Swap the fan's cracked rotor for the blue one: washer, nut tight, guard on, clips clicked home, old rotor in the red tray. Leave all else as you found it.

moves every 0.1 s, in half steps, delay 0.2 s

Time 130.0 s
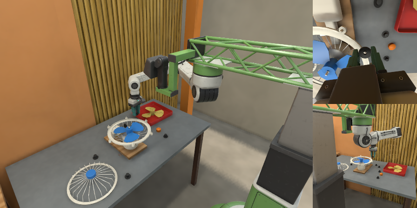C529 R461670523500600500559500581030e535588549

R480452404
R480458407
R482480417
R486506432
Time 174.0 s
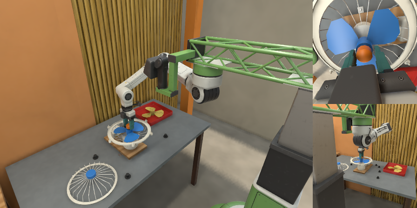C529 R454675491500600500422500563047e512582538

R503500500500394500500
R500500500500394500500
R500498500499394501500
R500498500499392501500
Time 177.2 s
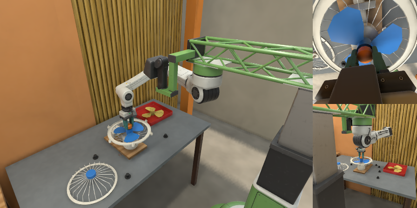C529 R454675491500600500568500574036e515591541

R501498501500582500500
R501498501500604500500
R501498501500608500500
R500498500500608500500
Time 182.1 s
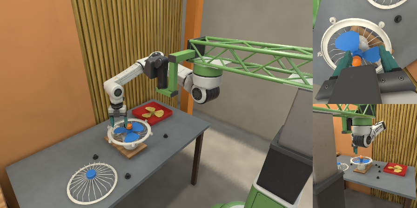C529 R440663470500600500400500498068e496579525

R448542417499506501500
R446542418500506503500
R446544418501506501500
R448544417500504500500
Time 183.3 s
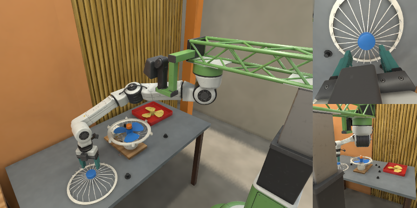C529 R410695422501600500401501510068e469609472

hold
hold
hold
hold
hold
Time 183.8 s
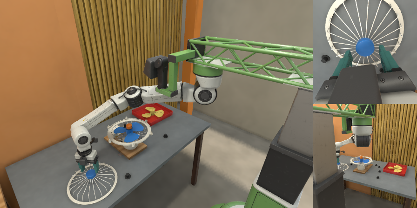C529 R409697422500600500401500511068e469610471

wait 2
R500514500
R500530500
R501538501
R500534503
R500522500
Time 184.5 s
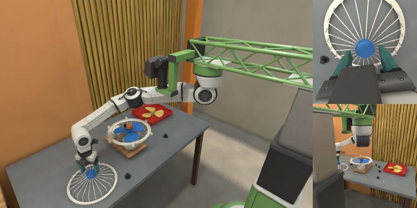C529 R409701421500600500401500511068e469613470

hold
hold
R500498500500500500460
R500498500500500500460
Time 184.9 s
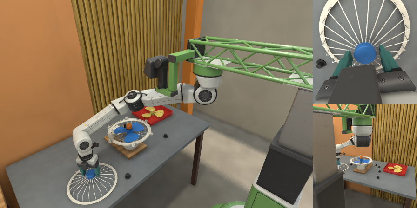C529 R409704422500600500401500510068e470615469

R500498500500500500460
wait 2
R500500500500500500460
R500500500500500500460
R500500500500500500490
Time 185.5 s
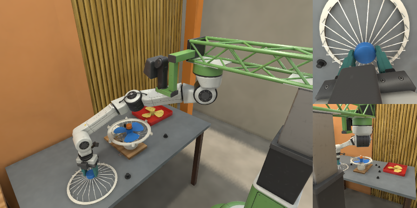C529 R409704422500600500401500510050e470615469

R500500500500500500490
R500500500500500500490
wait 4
R500470500
R500436500
R500406500500502500500
R503396503500504500500
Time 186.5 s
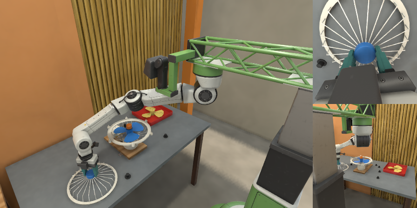C529 R409700422500600500401500511050e469611471

R504390507500504500500
R508390514499504499500
R516396521499504499500
R523400534500504500500
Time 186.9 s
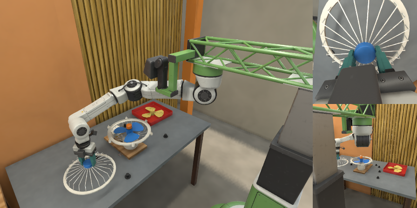C529 R410679423500600500401500513050e469597477

R531412548500504500500
R540424562500504500500
R548444574
R554460582500504497500
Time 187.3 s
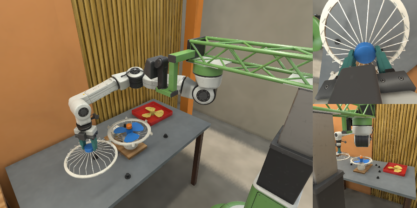C529 R415659431499600500401499516050e474583491

R557474588500504497500
R559484591500504500500
R559488591500504500500
R559490591500504500500
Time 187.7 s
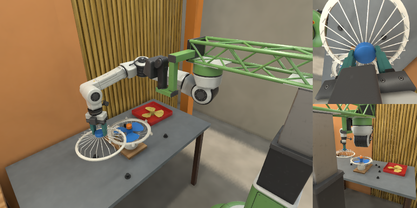C529 R427651449500600500402500518050e485576509

R558490589501504499500
R559490591500504497500
R558490589499504499500
R557494591500504500500
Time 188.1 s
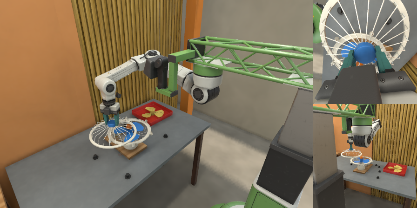C529 R439649468500600500402500521050e500571525

R557504588500504500500
R552518581500504500500
R533544549
R511566517
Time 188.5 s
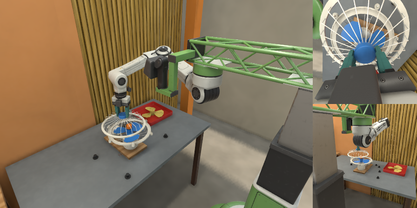C529 R451649487499600500403500524050e517570537

R500566500
R499552499
R501538499
R501526499
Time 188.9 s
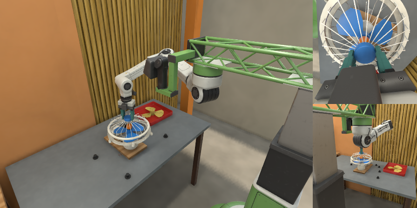C529 R454662491500600500403500525050e516577539

R500514500
hold
hold
R500500500500500500518
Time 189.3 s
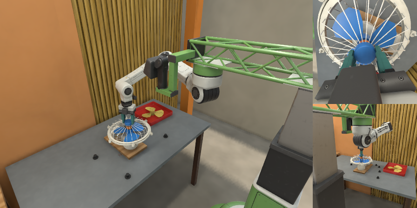C529 R454667491500600500403500525050e515579539

hold
hold
hold
hold
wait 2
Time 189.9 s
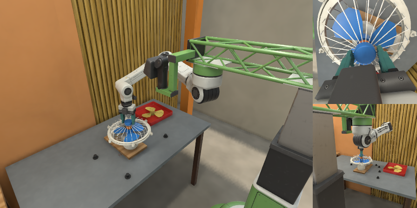C529 R454667491500600500403500525067e515580539

hold
R500468500
R504440507
R523452537500502500500
R540488571500504500465
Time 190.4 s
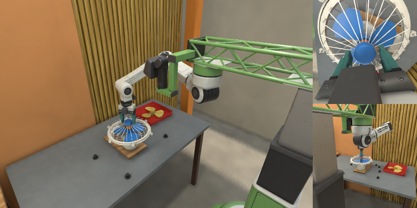C529 R454663491500600500403500525068e517576539

R550514589500504500500
R552526592500504500500
R554530593
R552532595500504500500
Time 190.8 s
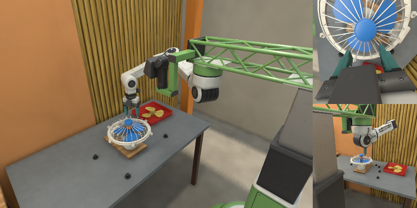C529 R462661506500600500404500527068e532575546

R549538592
R548548588501504499500
R545560579501504499500
R538574569500504500500
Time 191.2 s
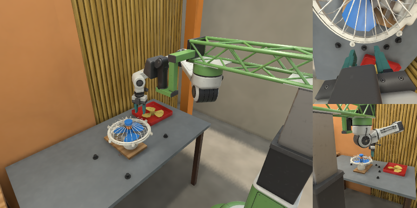C529 R473669526500600499404500530036e548580550

R531588557501504501500
R525596542501504501500
R518602530500504500500
R513606521500504500500
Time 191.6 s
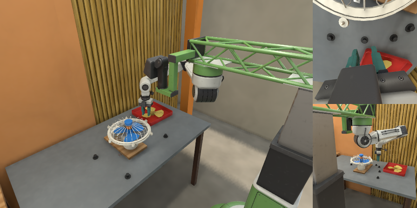C529 R481686540500600500405500533033e554592553

R506598511
R501580504503502500500
R500546500
R501516499500502500500
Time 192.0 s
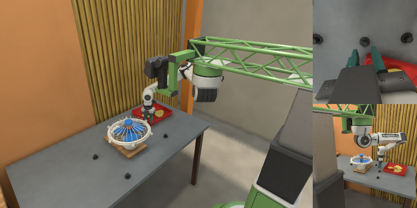C529 R483707544500600499406500535033e552605552

hold
hold
hold
R500512500
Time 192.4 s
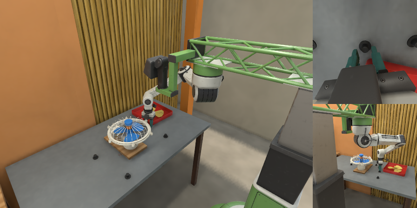C529 R483711544500600500407500536033e552607552

R500526500
R500534500
R500532500
R500520500
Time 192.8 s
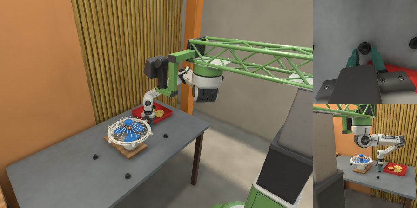C529 R483716544500600500407500536033e551610552

hold
R500500500
R500500500500500500467
hold
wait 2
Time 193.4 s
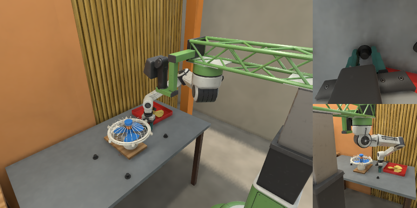C529 R483718544500600500407500536033e550612551

hold
hold
hold
hold
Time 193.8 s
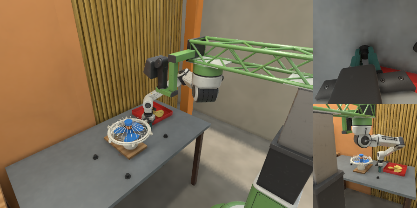C529 R483718544500600500407500536018e550612551

R500470497500502500500
R501438493500504500500
R499414482500506500500
R496404470500506500500
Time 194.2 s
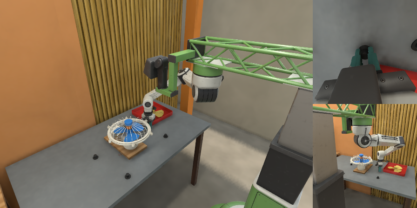C529 R483712543500600500407500537018e551607552

R497402460500506500500
R496404453500508500500
R494408449499508499500
R493410445499508499500
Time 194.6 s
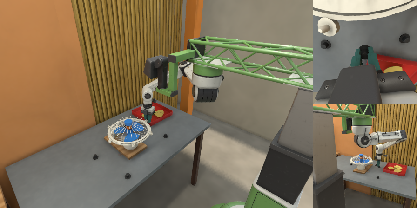C529 R482692535499600501409499542018e553593552

R493410445499508499500e497450494
R493416445500508500500e492452492
R494440449500506500500
R496470456500504500500
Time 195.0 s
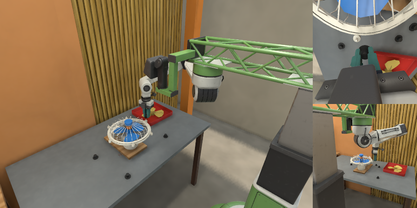C529 R481673524500600500412500547018e551581551

R497508475
R499536490
R499544499
R500536500
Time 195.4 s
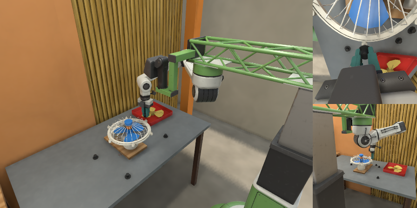C529 R480673518500600500413500549018e548580551

R501520501
hold
hold
hold
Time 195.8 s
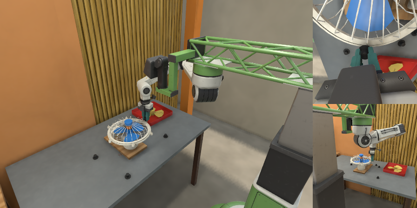C529 R480678518500600500413500549018e547583551

R500508500
R500516500
R500520500
R500522500
hold
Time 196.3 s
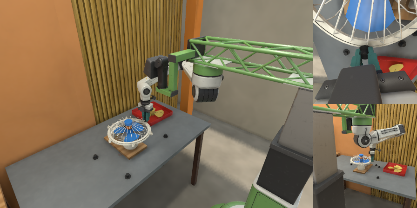C529 R480679518500600500413500549018e547584551

hold
hold
R499510501
R499500501
R499498501
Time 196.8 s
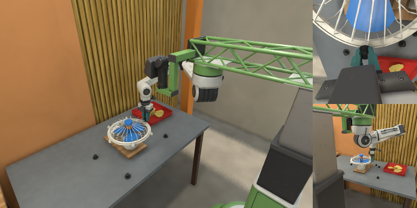C529 R480679518500600500413500549018e547585551

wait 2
R499498501500502500515
hold
R499498501500500500500
hold
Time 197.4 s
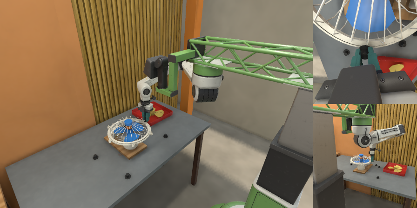C529 R480679518500600500413500549018e547585551

hold
hold
hold
hold
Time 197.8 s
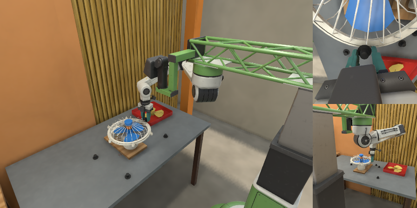C529 R480679518500600500413500549033e547584551

R501466499
R499436504
R483430525500498500500
R466446548500496500500
R452482568500494500500
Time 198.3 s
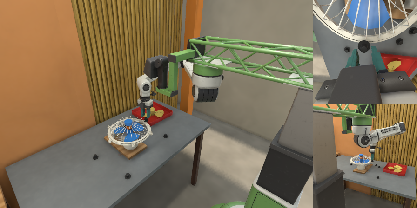C529 R479669520500600500413500549033e549578550

R445518578500494500500
R443542582500494500500
R445552581501494501500
R448562575501494501500
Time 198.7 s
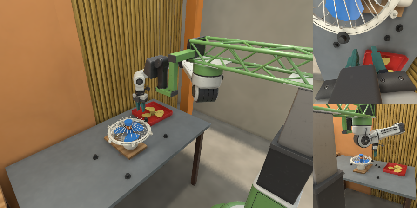C529 R468670535500600499411501545033e544583550

R451570569501494501500
R458580562501494501500
R462588555501494501500
R470596544503494500500
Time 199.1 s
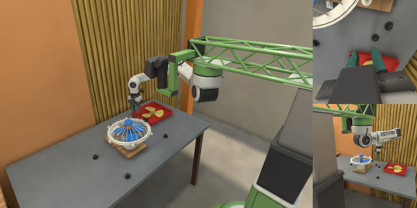C529 R457684550500600499409500541033e535597549

R477600531503494500500
R487594518501494501500
R494582508
R497550503501498501500
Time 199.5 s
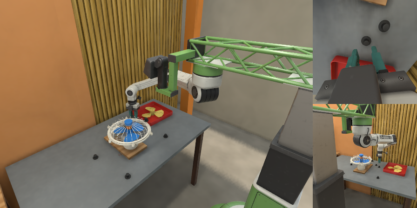C529 R452704558500600499407500537033e526612545

hold
R500500500
hold
hold
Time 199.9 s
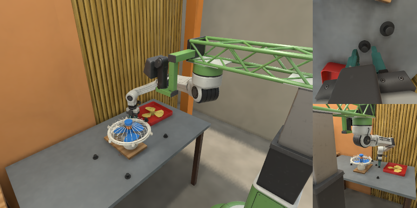C529 R452711558500600500407500536033e525616544

R500514500
R500528500
R501536499
R501532499
R500520500
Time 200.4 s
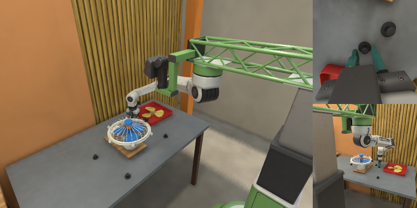C529 R452715558500600500407500536033e524619543

R500506500
hold
R501500499500500500467
hold
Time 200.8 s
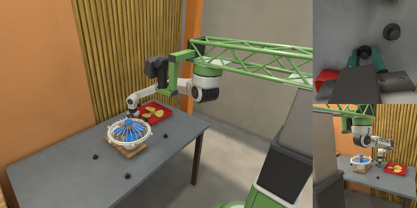C529 R452718558500600500407500536033e524621542

hold
hold
hold
hold
hold
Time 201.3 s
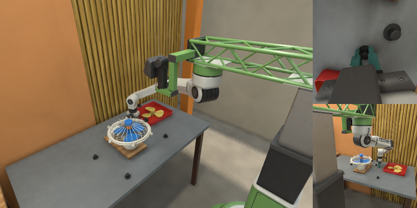C529 R452718558500600500407500536019e524621542

hold
R499468496500494500500
R497436486500488500500
R492412469500478500500
R486408452499470499500
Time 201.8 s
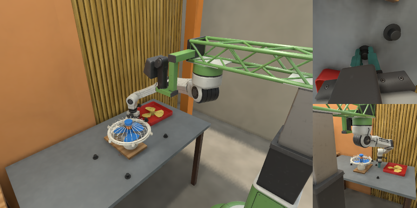C529 R452714557500600500406500533018e525617544

R484404445499466499500
R487406442500466500500
R486406441500466500500
R486406441499466499500
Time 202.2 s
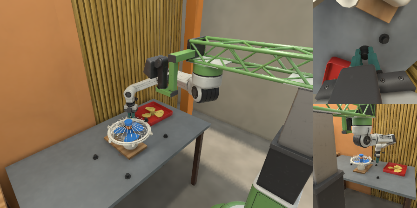C529 R449695547500600500401500512018e526603546

R483408441499466499500
R484412442500468500500
R486436446500472500500
R490466453500476500500
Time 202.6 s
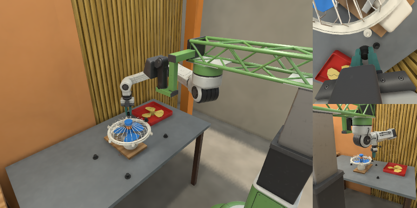C529 R446675535500600500401500487018e524590545

R493510470499486499500
R497540492
R500550500
R500538500
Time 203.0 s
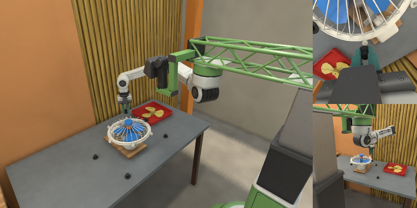C529 R444671527501600500404501473018e521590544

R500520500
hold
hold
R500500503501500501500
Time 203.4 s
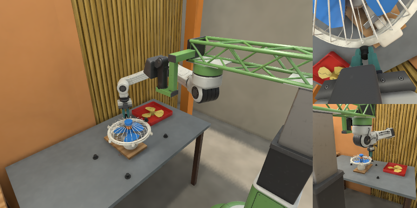C529 R444678527501600500404500473018e520593544

hold
hold
R500508503
R500520503
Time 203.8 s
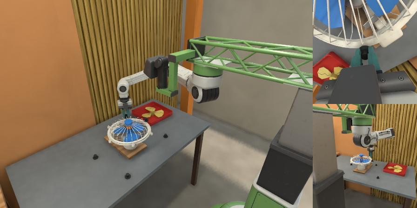C529 R444678527500600500404500473018e520593544

R500524503
R500526503
hold
hold
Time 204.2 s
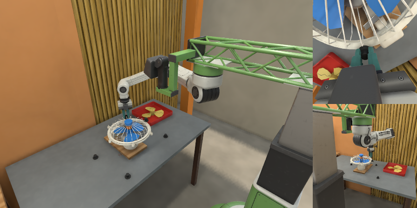C529 R444679526500600500404500473018e520594544

hold
R499512504
R499500504
R500498503
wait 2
R499496504500500500515
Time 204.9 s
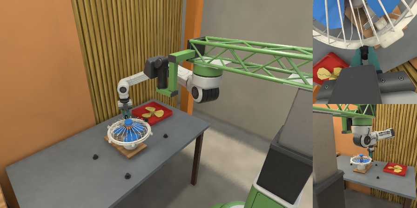C529 R444679526500600500404500473018e520594544

hold
hold
hold
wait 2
R501500499
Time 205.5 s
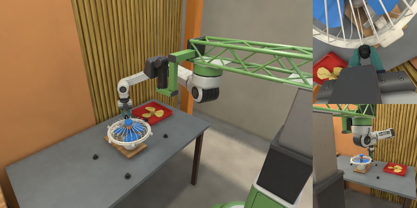C529 R444679527500600500404500473033e520594544

hold
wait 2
R500466500
R499438504500502500500
R490456527500504500500
